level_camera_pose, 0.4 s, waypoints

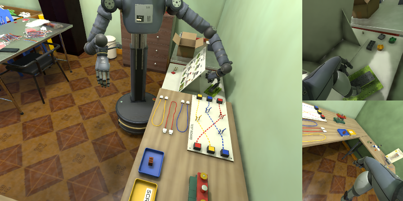R -225 584 821, 0 100 0, 18 0 -98, 96, tips 15 -12 123, 21 106 124, 4 106 125, -13 107 122, -28 104 102. L 573 772 1118, 33 94 9, 70 -18 -70, 41, tips 15 -9 124, 15 -86 125, 7 -43 74, -10 -40 66, -21 -39 59. Base. Camera 845, 4 67 74, 100 -7 0
R444646455500600500518500402096t500500500i500500500m500500500r500500500l500500500 L643693530533594509570482430041t500500500i500500500m500500500r500500500l500500500 B500500500

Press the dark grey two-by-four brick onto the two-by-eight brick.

L639692540529596499548485414050t500507500i500494500m500500499
